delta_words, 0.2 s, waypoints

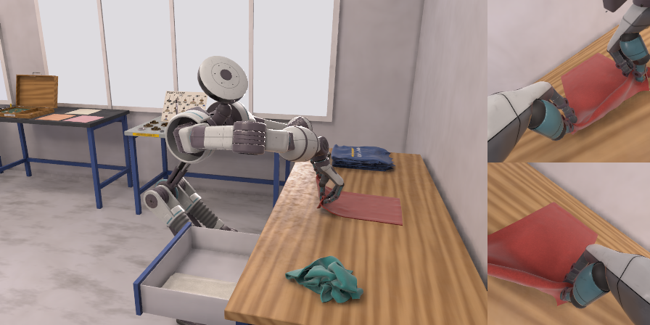R 372 725 1687, -26 96 7, 93 26 -24, 0, tips 25 42 154, 31 63 155, 5 59 154. L 378 681 1920, 0 100 0, -97 0 25, 0, tips 21 -55 152, 36 -68 155, 7 -59 152. Base. Camera 1587, 0 31 95, 100 0 0

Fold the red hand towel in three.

R left 4 down 16 near 2 tipnear 1 tipright 5t501539483i497476488m502490495 L left 3 down 16 tipaway 0t505470485i493522490m500507496 B500500500
